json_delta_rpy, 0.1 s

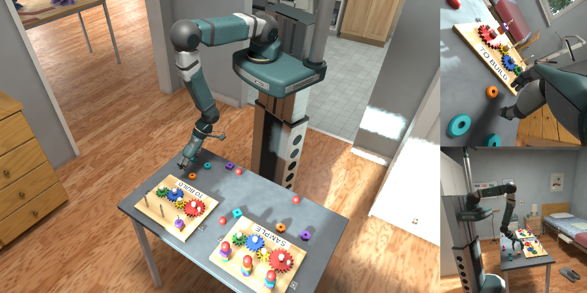R 435 8 73, 8 -22 -97, 95 30 1, 56, tips 16 11 125, 21 82 125, 4 82 125. Base. Camera 852 863 1020, -42 -61 -67, -82 57 -2

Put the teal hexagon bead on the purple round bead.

{"arm": {"position": {"x": -12.8, "y": -16.0, "z": -4.7}, "rotation": {"roll": -1.1, "pitch": -0.3, "yaw": -2.1}}}
